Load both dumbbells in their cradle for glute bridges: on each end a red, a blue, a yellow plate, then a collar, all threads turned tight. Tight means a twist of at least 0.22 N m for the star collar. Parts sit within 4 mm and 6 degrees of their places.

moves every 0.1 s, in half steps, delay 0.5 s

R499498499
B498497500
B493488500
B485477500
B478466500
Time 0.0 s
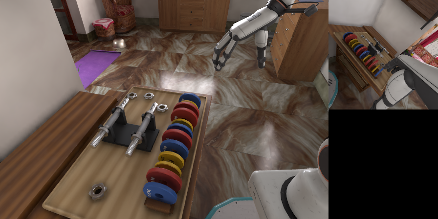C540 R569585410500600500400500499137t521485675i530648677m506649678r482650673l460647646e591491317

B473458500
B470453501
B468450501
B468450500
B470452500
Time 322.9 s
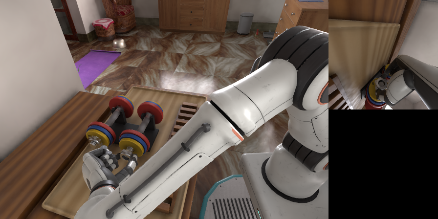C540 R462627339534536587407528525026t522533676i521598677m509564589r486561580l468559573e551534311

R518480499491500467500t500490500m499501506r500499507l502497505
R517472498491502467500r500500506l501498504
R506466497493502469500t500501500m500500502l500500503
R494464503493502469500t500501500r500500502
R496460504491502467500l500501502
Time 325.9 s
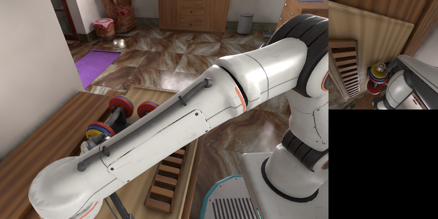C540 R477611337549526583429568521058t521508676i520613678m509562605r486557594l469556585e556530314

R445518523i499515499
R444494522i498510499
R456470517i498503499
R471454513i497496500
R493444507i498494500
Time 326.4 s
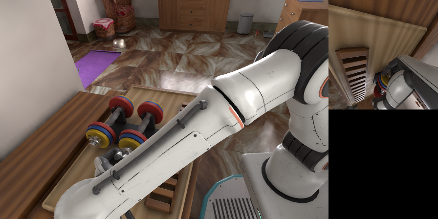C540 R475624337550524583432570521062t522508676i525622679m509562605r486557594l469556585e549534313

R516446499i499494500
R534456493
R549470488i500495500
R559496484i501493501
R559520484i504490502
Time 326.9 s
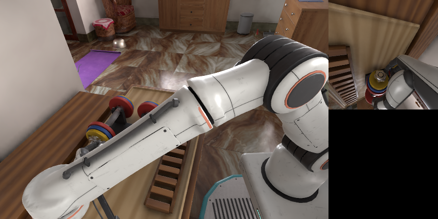C540 R465615341551525583432570521066t521508676i521629678m509562605r486557594l469556585e545537314

R553550486
R531568495i504504501
R500564506i503512500
R475556515i501515500
R457538521i499518499
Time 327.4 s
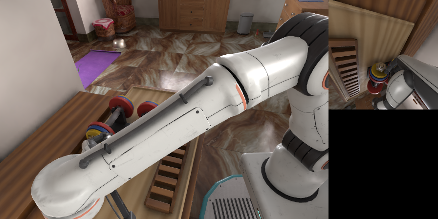C540 R478611337549526583429568521059t521508676i520614678m509562605r486557594l469556585e556529315

R445518523i499515499
R444490522i498509499
R454470518i498503499
R473454512i498496500
R494444505i498494500
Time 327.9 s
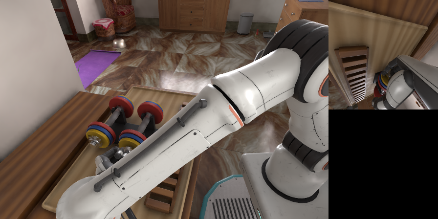C540 R474625339551524583432571521064t522508676i525626678m509562605r486557594l469556585e550534313

R517446498i499494501
R536454494i499495500
R550474489
R559496484i501492501
R557524482i504491501
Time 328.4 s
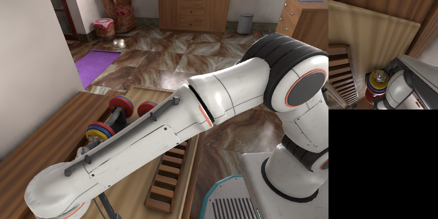C540 R465616342551525583432570521066t521508676i522629678m509562605r486557594l469556585e546537314

R554550485i505491502
R533572494i505502501
R500564506i503512501
R474554516i501516500
R457536521i499518499
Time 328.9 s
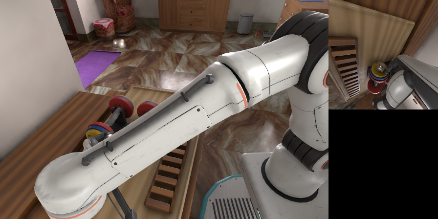C540 R475609339548526584428566521061t521508676i518618678m509562605r486557594l469556585e556529315

R444512522i499515499
R445492521i498510499
R468490513i498503499
Ri497497500
Ri498494500
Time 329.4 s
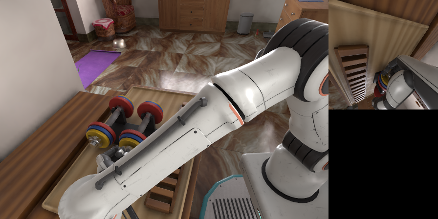C540 R474625340550524583432571521064t522508676i525626678m509562605r486557594l469556585e550534314

hold
R501498501i500496500
Ri500496500
R500496503
R494490505i499496501
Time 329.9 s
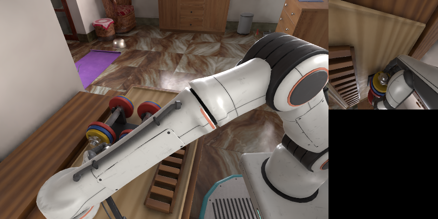C540 R468623342551525583432570521066t521508676i522629678m509562605r486557594l469556585e545537314

R488480508i499496501
R488468508i499495501
R496460507i499495500
R504458504
R514460501
R526466498i499495500
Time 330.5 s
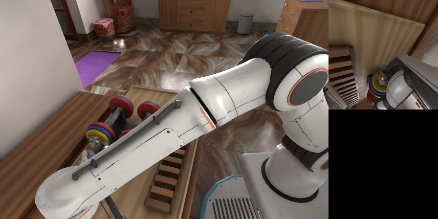C540 R466622342550525583432570520065t521508676i522626678m509562605r486557594l469556585e545537314

R534476496i499495500
R540484493
R544498492
R546512490i502492501
R543524493i503494501
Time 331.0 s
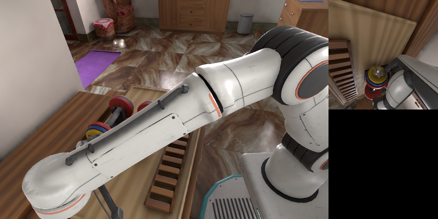C540 R468612342550526583431570520065t521508676i521627678m509562605r486557594l469556585e549534315

R538534494i504497501
R527538488i504502500
R513540479i505506500
R499544476494502484500i505509500
R484542485490500471500i505514501
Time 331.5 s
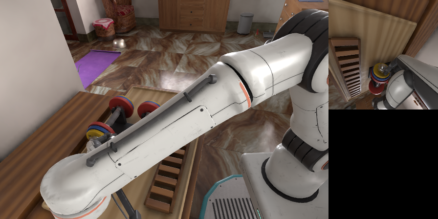C540 R477611339548526584429568520060t521508676i518617678m509562605r486557594l469556585e557529316

R466534504489500464500i503514500
R457526513489500464500i499504500
R448526526489500464500i498500500
R440532545488500467500i497498500
R452530545491500476500
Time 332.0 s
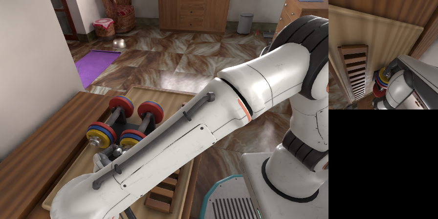C540 R476620335552522583438577518064t521508676i524624678m509562605r486557594l469556585e551534313

R476516525495500488500
hold
hold
R501498501501498501500
hold
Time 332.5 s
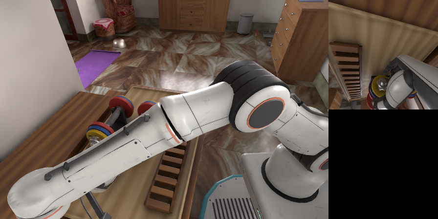C540 R463628343557514581463592510064t521508676i521625678m509562605r486557594l469556585e531551314

hold
hold
hold
R503498503
hold
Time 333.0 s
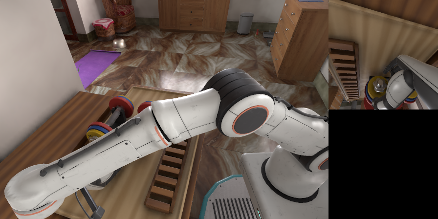C540 R462628343557514581463592510064t521508676i521625678m509562605r486557594l469556585e530552314

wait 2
R504498502497500494500t500507500i500495500
R506498500496500490500t500513500i500489500
R506500500498500489500t500513500i500488500
R506500500498500489500t500512500i500488500
Rt500510500i500488500
Rt500509500i500495500
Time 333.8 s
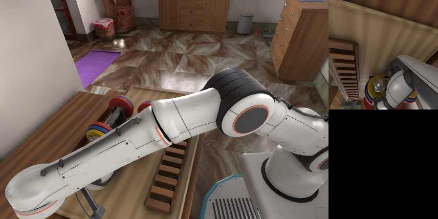C540 R463627344557513581465593509060t521511676i521622678m509562605r486557594l469556585e530552315

Rt500496500i500495500
Rt500504499i500494499l501500499
Rm500500498r500500498l501500498
Rt500508499i500493499m500500497r500501497l501500497
Rt500506500i500496500m500500496r500501497l500501497
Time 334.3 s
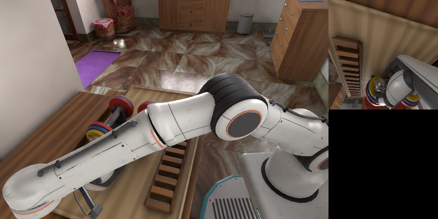C540 R464627343558511581471595508037t522525677i521606678m509562605r486557594l469556585e528555315

Rr500501498
R503500506r500500498
R504500507l500500499
R504498510t499505500i499503500m500500503r500500503l500500502
R504498510t499506500i499504500r500500503
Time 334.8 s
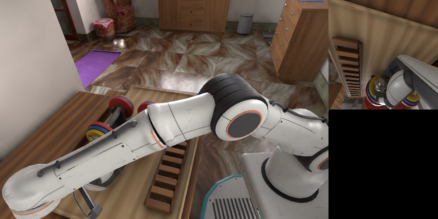C540 R464627343558511581471595508034t522526676i522600678m509562602r486558591l470556582e528555315

R504500510t499506500m500500503r500500503
R504500510t499507500m500501503r500500502l501499502
hold
Rt498508499
Rt498509499i500499501
hold
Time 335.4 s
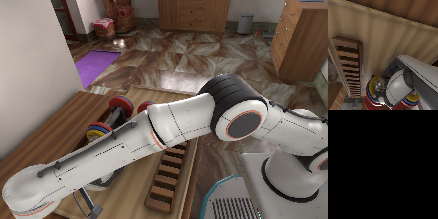C540 R464627343558510581471595509034t522527677i521603678m509561603r486558592l469557583e528555315

Rt498510498
R502500511i500499500
R502500511499500501500t499511498
R502500511498500504500t499512498i500498499
R504500510501500507500
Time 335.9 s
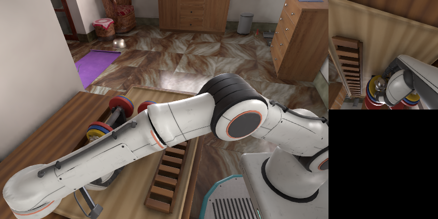C540 R464627344558510581471595509035t521527677i521604679m509562606r486557594l470555585e528555315

R504500510502500511500t499513498
R504502510503498521500t499513498
R504500510505498528500
R507500510506500533500t501515498
R507502510505500531500
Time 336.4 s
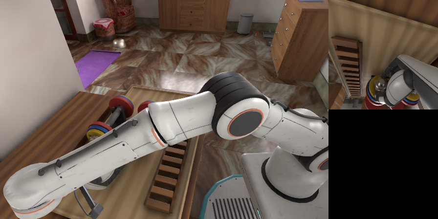C540 R464627344558511581469594509034t521528677i522603678m509562606r486557594l470555585e529554315

R504502510503498524500t504513498i500493499m500499498r500500499l500500499
R504504510502498517500t505510499i500494499m500499497r500500497l500500498
R504504510501498513500t505509499m500500496l500500497
R507502510500498511500r500500497
R507502510498500513500m500500498
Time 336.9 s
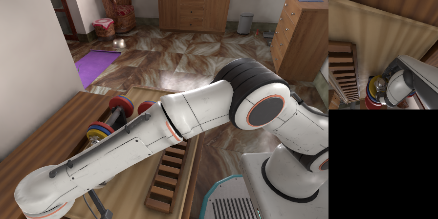C540 R464627344555518582448584516034t517528676i522603678m509562606r486557594l470555585e536546314

R507502510499500514500
R507502510501498513500
R507502510501498513500
R505502509501500513500
R505502509501500513500
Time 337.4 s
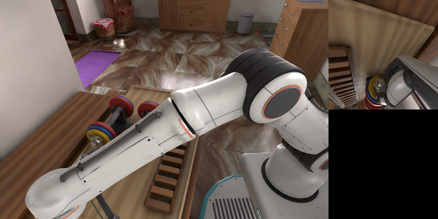C540 R464627344552522583438576519034t516526676i522600677m509562601r486557590l470556582e539542314

R505502509501498513500
R505500509499498514500
R507500510503500521500
R507500510505500528500
R507500510503498524500
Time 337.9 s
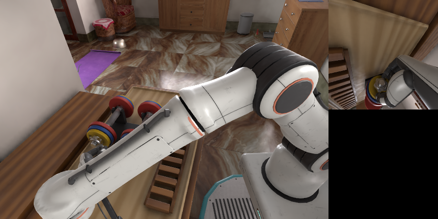C540 R464627344549524584431569521035t516525676i522600677m509562601r486557590l470556582e542540314

R504500510502498517500
R504502510502498514500
R504502510501498513500
R504502510501498513500
R504502510502500514500
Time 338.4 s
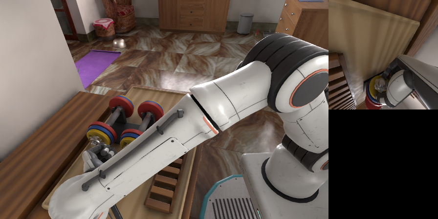C540 R464627344545529585420555524035t517526676i522601678m509562601r486557590l470556582e546536314

R507502510505500520500
R507502510507498529500
R507500510509498533500
R507502510507498531500
R504504510504498519500l501501499
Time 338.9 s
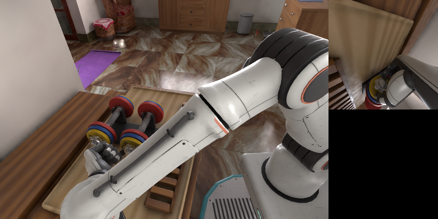C540 R464627344542530586415545526035t518525677i522601677m509562601r486557590l470556582e548535313

R504504510
hold
hold
R501502507
R500500506497498497500t503506500i500503501m500500501l500500501
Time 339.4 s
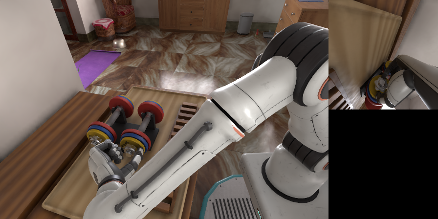C540 R464627344534533588407523528033t517526676i522598677m509561601r486557590l470556581e552533312

R498500504t503499500i500510501m500500503r500500503l500499502
R498500504497498497500t502494500i500514501
R500500503497498494500t501494500i499513501m500500503r500500503l500500503
R500498500497500494500t500495500i499509500m500500502l500500502
R500498497499500496500t500498500i500502500
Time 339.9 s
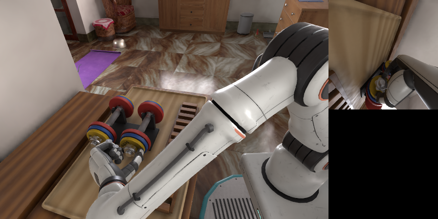C540 R464627344535533588407524528033t520526677i522599677m509561601r486557590l470556581e552533312

R501498499499500496500
R503498500499500496500i500499500
R501498501497500494500
R499500501495500486500
R499500501491500476500
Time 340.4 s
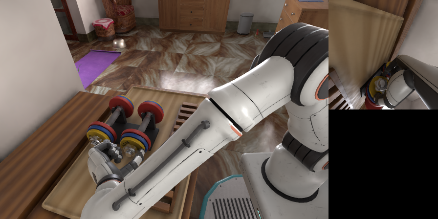C540 R464627343536533587408528527047t521519677i521614678m509561605r486557593l470556584e551533312

R500500503490500468500
R500500503488500467500
R499500501488500467500
R499500501488500467500
R500500503490500466500
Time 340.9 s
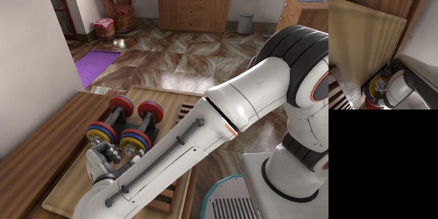C540 R464627343541531586414544525047t521519677i521613678m509561605r486557593l470556584e549535313

R500500503490500466500
R500502503490500466500
R500502500488500467500
R499500501490500466500
R500500503490500466500
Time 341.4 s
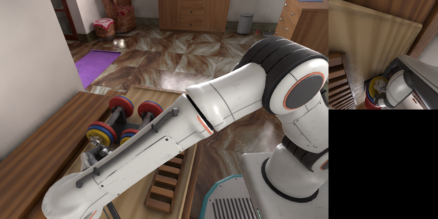C540 R464627343550524583433572519047t521519677i521613678m509561605r486557593l470556584e542540314

R500502503490500466500
R501502501491502467500
R501502501495502480500
hold
R501496501500500500500
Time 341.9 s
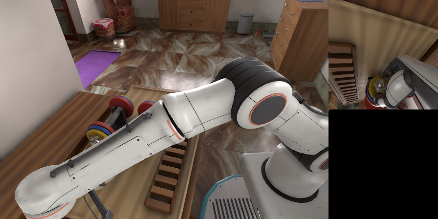C540 R463627343556515582460591510047t521519677i521613678m509561605r486557593l470556584e533549314

hold
hold
R503500500t500503500i500497500
R504498499t500509500i500492500
R504496499t500504500i500497500
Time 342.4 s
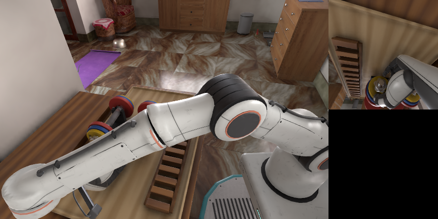C540 R463628343558511581471596507047t521519677i521613678m509561605r486557593l470556584e528555315

Rt500514498i501487498m500500497r500500498l501500498
R503498503t500502500i500496500m500501500r500500501l501500500
R504498504t500503500i500496500
R504498507t500502500i500498500m500500501r499500500
R504498507t501505499i501495499m500500498r500500497l500500498
Rt501508499i501493499m500500496r500500496l500500497
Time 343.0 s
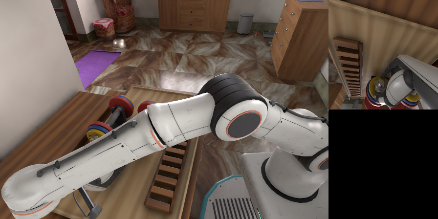C540 R464627343558511581471595508031t521530676i522603677m509561604r486557592l470556583e528555315

Rt500500501i499502501m500500501r500500501l500500501
Ri499504501
hold
hold
Rt500501500i500496500
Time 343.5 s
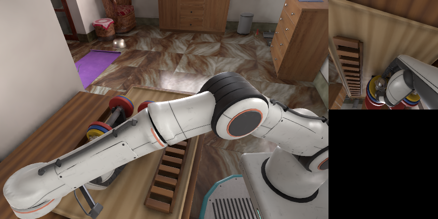C540 R464627344558511581471595508029t521531676i522599677m509562603r486557591l470556582e529554315

R503498506i500490500
R504498507500500503500t500506499i500496499
R504498507501500504500t501517497i502488497m500500497r500500497l500500498
R503498506501500507500t502529493i503478493m500499495r500500496l501500496
R503500506501498513500t503536490i504470491r500500496
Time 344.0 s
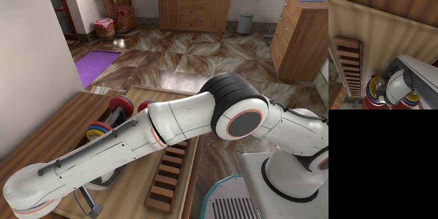C540 R464627344558511581471596508031t521530677i522602678m509562605r486557594l470556585e529555315

R503500506503498521500t505532491m500500495r500500496l501501496
R501498501500500500500t507532491i503472491m500500495r500500496l501501496
Rr500501496
Rt508531491i503470490m500500496r500501496l500501497
R503498503t508533490m500500496r500501496l500501497
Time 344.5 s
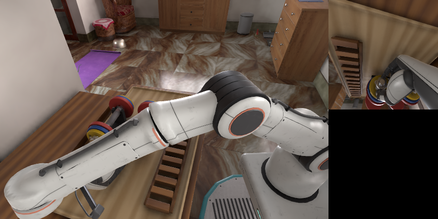C540 R464627344558512581467594510021t518536676i523595677m509561601r486557590l470556581e530552315

hold
Rm500501497r499501496l500501497
hold
Rm500502498r499502498l500501498
hold
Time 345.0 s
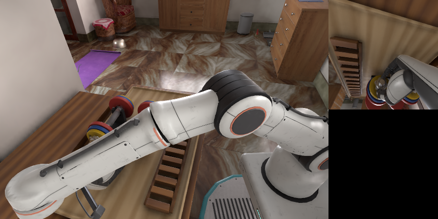C540 R464627344558511581468594510020t519537676i523594677m509561593r486558583l470558575e530553315

R501498504501500507500
R501498507502500514500t508533490m500501499r500502499
R501498507505500523500
R501498507507500531500
R501498507509500536500
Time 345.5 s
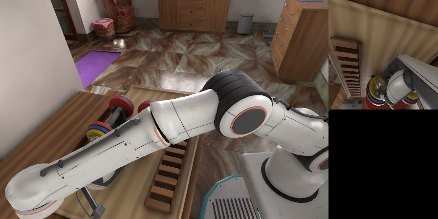C540 R464627344558511581468594510021t519537676i523594677m509563590r486559580l469559573e530553315

R503498506510500537500t510534490
R504498504510498537500
R504498504510498537500
R504498504510500537500
R504498504510498537500
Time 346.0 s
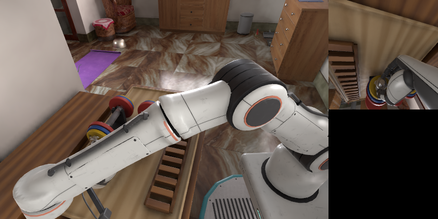C540 R464627344555519581447583516022t519536676i523594677m509564589r486561580l469559573e535546314

R504498504510498537500
R504498504510500537500
R504500504510500537500
R504500504510498537500
R504500504511498536500t510536489
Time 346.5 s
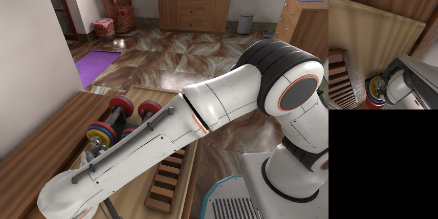C540 R464627344547528584424560523022t519536676i523594677m509564589r486561580l469559573e544538314

R504500504511500536500
R504500504508500526500
hold
R501502504501498504500
hold
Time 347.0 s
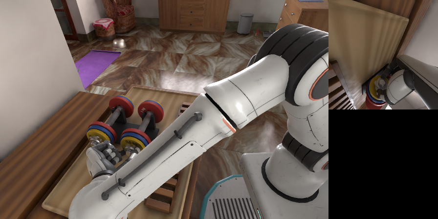C540 R465627344538533586410534527021t519536676i523594677m509564589r486561580l469559573e551533313

hold
R500502503500500500500t509532491i503474492
R498502504500500497500t504515497i501488497
R499504501499500496500t499500500i500501500
R499504501499500496500t499499500
